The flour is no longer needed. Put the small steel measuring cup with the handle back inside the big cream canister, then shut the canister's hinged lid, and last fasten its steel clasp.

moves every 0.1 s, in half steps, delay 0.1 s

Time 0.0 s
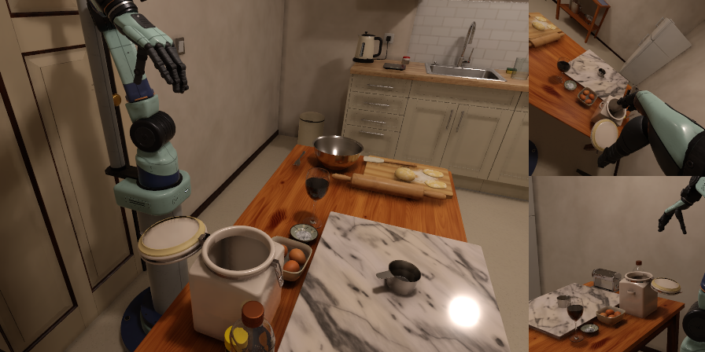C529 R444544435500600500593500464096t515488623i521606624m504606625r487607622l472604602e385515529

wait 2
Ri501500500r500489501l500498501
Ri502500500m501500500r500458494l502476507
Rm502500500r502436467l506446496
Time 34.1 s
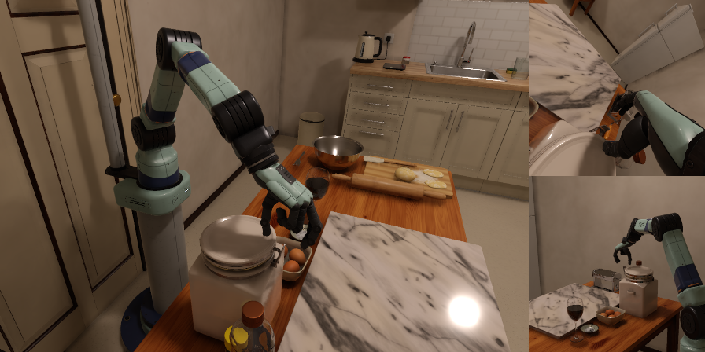C529 R512600377493598484593501464060t515509624i523584625m506585625r490540566l478539559e445534476

R474530505524500489500
R485532503
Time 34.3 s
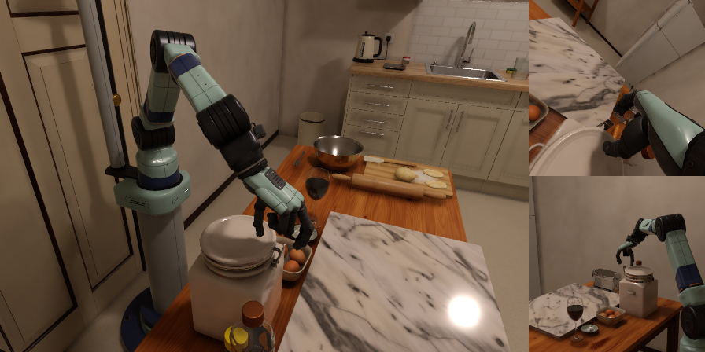C529 R509602378498600494593500464060t515509624i523584625m506585625r490540566l478539559e443535473

R492530503506500498500
R497524502
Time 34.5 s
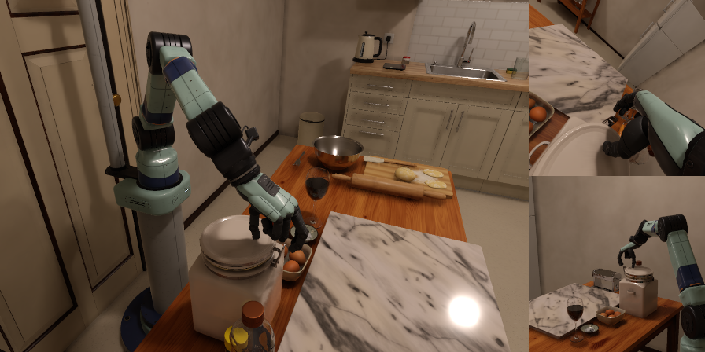C529 R507604379500600499593499464060t515509624i523584625m506585625r490540566l478539559e441536471

hold
R498516501
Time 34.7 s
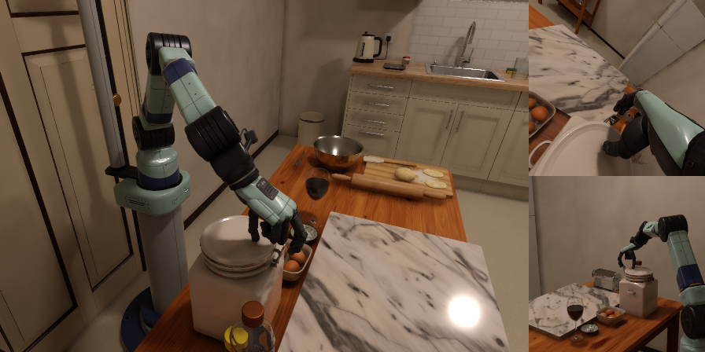C529 R507605379500600500593500464059t515510624i523584625m506585625r490540566l478539559e441536471

hold
hold
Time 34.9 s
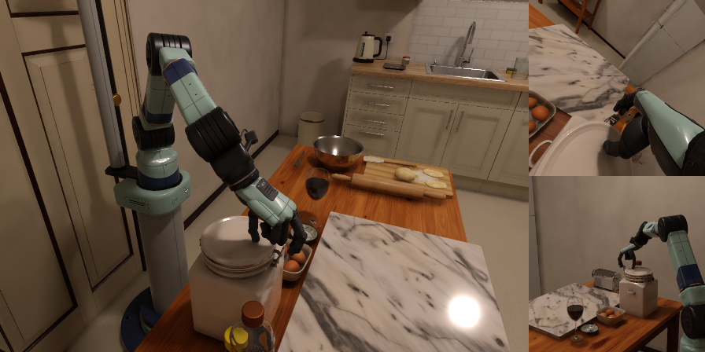C529 R507606379500600500593500464058t515510624i523584625m506585625r490540566l478539559e441536471

Ri499500500m499500500
Ri498489500m498488500
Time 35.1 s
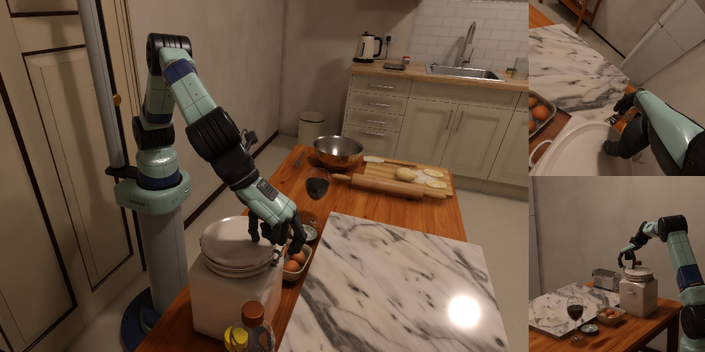C529 R507606379500600500593500464058t515511624i523584625m506585625r490540566l478539559e441536471

Ri500493502m497492503
Ri500493502m498492503
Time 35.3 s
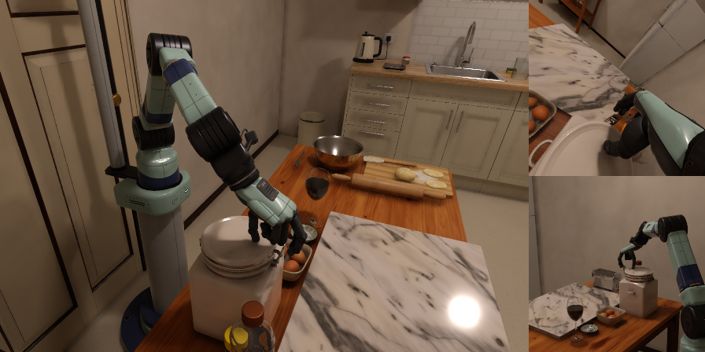C529 R507606379500600500593500464056t515511624i522582625m505583626r490540566l478539559e441536471

Ri500492501m499491501
Ri499490500m500488499
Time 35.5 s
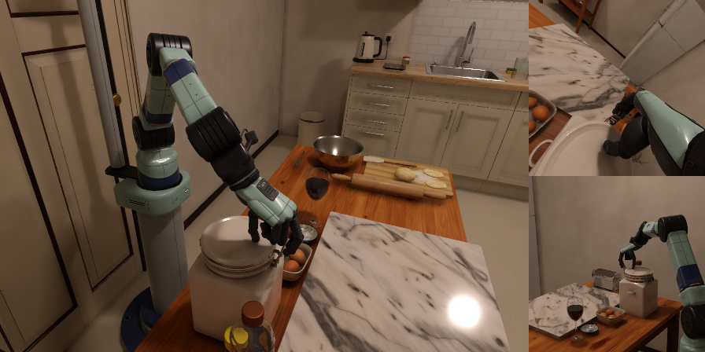C529 R507606379500600500593501464050t515511624i522576627m503576628r490540566l478539559e441536471

Ri499489499m501487498
Ri499489499m501488498
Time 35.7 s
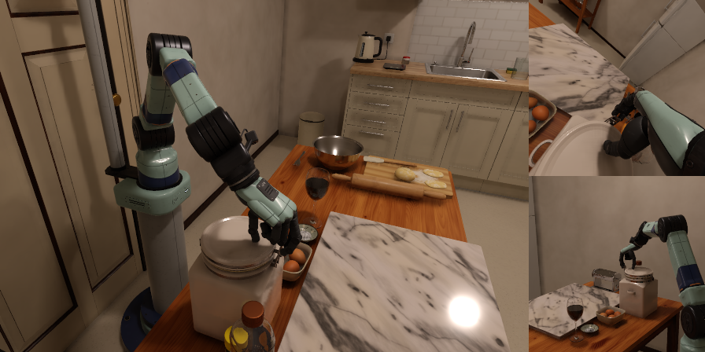C529 R507606379500600500593501464044t515511624i522570627m503570628r490540566l478539559e441536471

Ri499490498m501491498
hold
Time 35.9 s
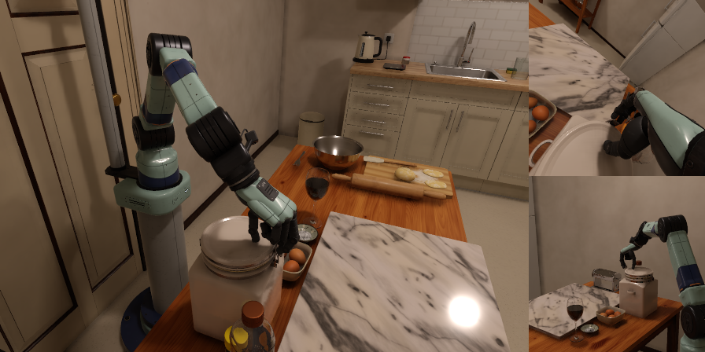C529 R507606379500600500593501464037t515511624i521564627m504562627r490540566l478539559e441536471

Ri500496499m500494498
R497514499i500494499m500492497
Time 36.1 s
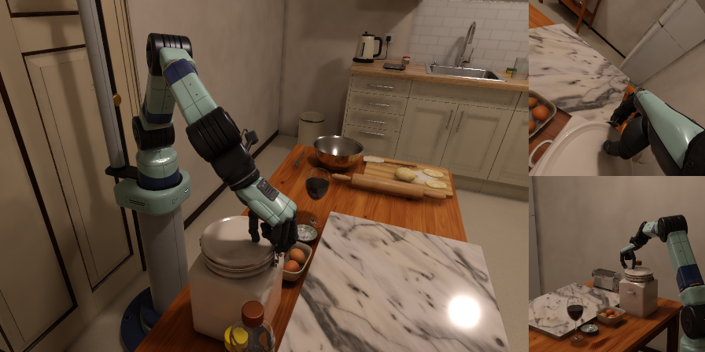C529 R507606379500600500593500464034t515510624i521560626m504560626r490540566l478539559e441536471

Ri500492499m500491497
Ri500490498m500490496
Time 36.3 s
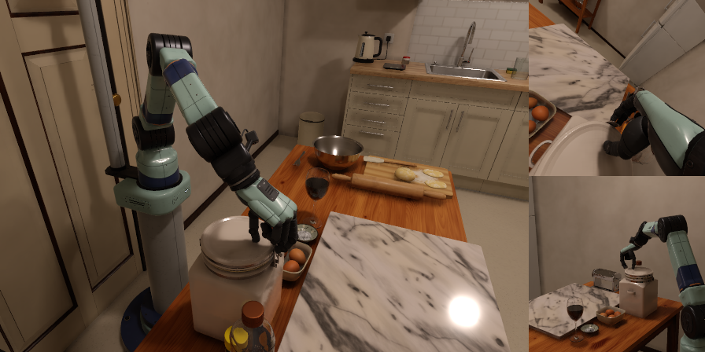C529 R507606379500600500593500464033t515510624i521559626m504558626r490540566l478539559e442536471

Ri500490497m501489495
Ri500490496m501490494
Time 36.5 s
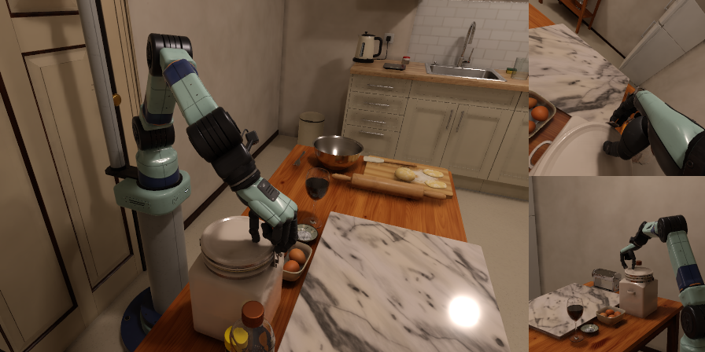C529 R508606379500600500593500464033t515509624i521557626m503557626r490540566l478539559e442536471

hold
R494512502i499501500m500501500
